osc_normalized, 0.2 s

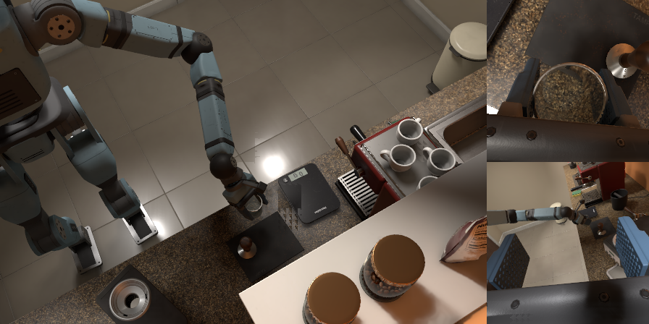R 580 -114 575, 7 99 -7, 99 -8 -15, 94. L 615 536 93, 61 21 -77, 33 -94 0, 55. Camera 1116 306 1435, -43 18 -88, 49 87 -6

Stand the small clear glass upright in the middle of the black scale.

[0.000, 0.000, 0.000, 0.000, 0.000, 0.000, -1.00, 0.055, 0.297, 0.000, -0.003, 0.002, 0.046, -0.05]
